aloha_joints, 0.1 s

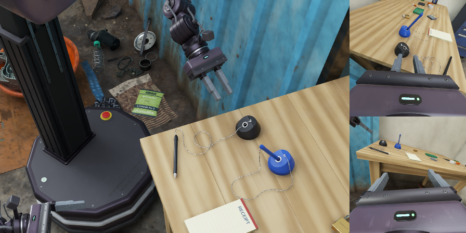R joints -10 61 -38 67 27 59 -139, 444 -396 39, 74 67 -7, 65 -68 34, 110. L joints 19 50 -64 109 16 -30 -127, 536 107 84, 83 -33 -46, -34 -94 7, 30. Torso joints 775. Camera 1032 -713 1223, -39 47 -79, 81 58 -5
[0.333, 0.872, -1.113, 1.900, 0.276, -0.515, -2.221, 0.27, -0.170, 1.064, -0.661, 1.174, 0.473, 1.034, -2.424, 1.00, 0.775]

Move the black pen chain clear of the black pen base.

[0.379, 0.672, -1.145, 1.851, 0.440, -0.866, -2.337, 0.27, -0.170, 1.063, -0.661, 1.172, 0.473, 1.035, -2.424, 1.00, 0.776]
